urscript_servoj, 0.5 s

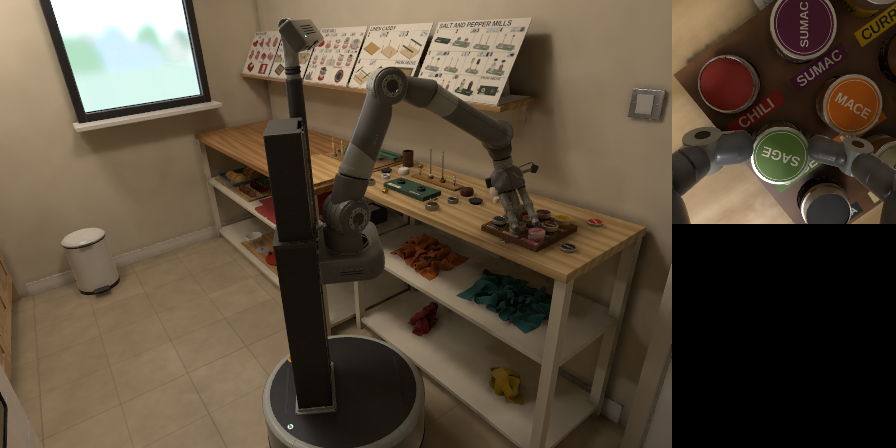R joints -31 19 -23 106 -14 50 95, 623 78 34, 25 -10 -96, -13 -99 7, 39, tips 0 -35 157, 30 126 156, 0 28 159, -30 126 156. Torso joints 566. Base. Camera 3 -1243 675, 2 91 -42, 100 -5 -8
servoj([-0.5447, 0.3375, -0.3972, 1.8497, -0.2502, 0.8681, 1.6611])
rq_move(189)
set_thumb([0.000, -0.035, 0.157])
set_index([0.030, 0.126, 0.156])
set_middle([0.000, 0.028, 0.159])
set_ring([-0.030, 0.126, 0.156])
set_torso([0.566])
set_base([0.000, 0.000, 0.0000])

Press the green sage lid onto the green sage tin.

servoj([-0.5473, 0.3266, -0.3986, 1.8477, -0.2567, 0.8863, 1.6570])
rq_move(215)
set_thumb([0.000, -0.028, 0.155])
set_index([0.030, 0.130, 0.152])
set_middle([0.000, 0.017, 0.157])
set_ring([-0.030, 0.130, 0.152])
set_base([0.000, 0.000, 0.0004])
